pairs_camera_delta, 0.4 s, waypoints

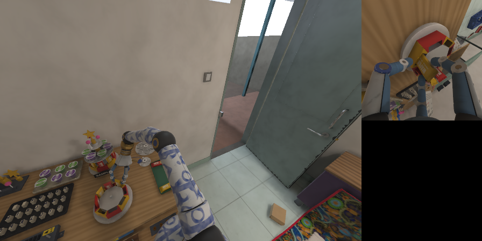R -357 346 710, -19 98 -3, -20 -7 -98, 44, tips 0 -30 147, 26 15 146, -26 15 146. Base. Camera 771, 1 -83 -56

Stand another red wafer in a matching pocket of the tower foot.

position x=+10 y=-17 z=+5 rotation rx=-0.8 ry=+3.9 rz=+0.4 grip=-1 thumb thumb_x=+0 thumb_y=+0 thumb_z=+0 index index_x=+0 index_y=+0 index_z=+0 middle middle_x=+0 middle_y=+0 middle_z=+0 | base forward=+0 left=+0 turn_left=+0.0
